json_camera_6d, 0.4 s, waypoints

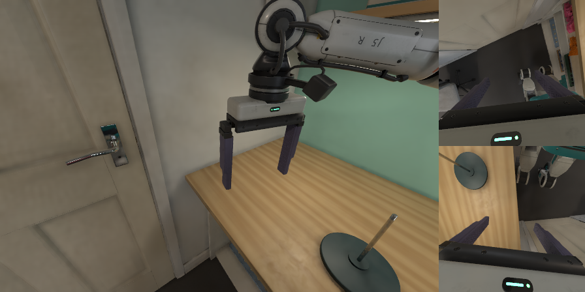R 81 61 359, 0 87 50, -94 17 -29, 128. L -354 102 175, 0 87 50, 94 -17 29, 128. Base. Head -20 30. Camera 472, 0 -87 -50
{"right": {"position": [0.081, 0.061, 0.359], "rotation": [0.339, 0.471, -0.814, -0.941, 0.169, -0.294], "gripper": 0.128}, "left": {"position": [-0.354, 0.102, 0.175], "rotation": [-0.340, -0.469, 0.815, 0.940, -0.171, 0.295], "gripper": 0.128}, "base": [0.000, 0.000, 0.000], "head": [-0.346, 0.523]}

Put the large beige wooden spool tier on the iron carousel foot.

{"right": {"position": [0.081, 0.061, 0.359], "rotation": [0.339, 0.470, -0.815, -0.941, 0.169, -0.294], "gripper": 0.128}, "left": {"position": [-0.354, 0.102, 0.175], "rotation": [-0.340, -0.469, 0.815, 0.940, -0.170, 0.294], "gripper": 0.128}, "base": [0.000, 0.000, -0.223], "head": [-0.344, 0.524]}
